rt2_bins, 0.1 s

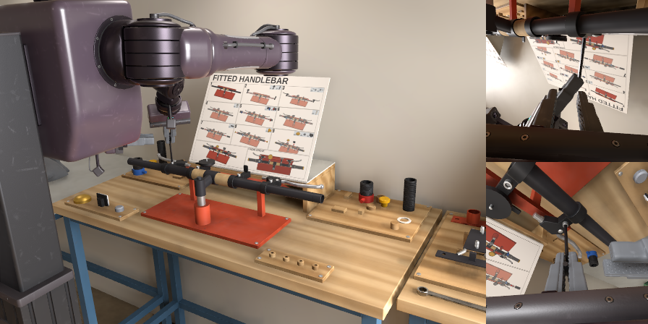R 455 115 198, 35 40 -85, -76 65 0, 5. L 404 144 205, 74 -67 -8, 67 74 0, 26. Base. Camera -479 -784 545, 78 54 -32, 55 -83 -5

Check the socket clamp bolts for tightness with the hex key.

0 128 128 128 128 128 137 254 128 128 128 128 128 128 194 128 128 128
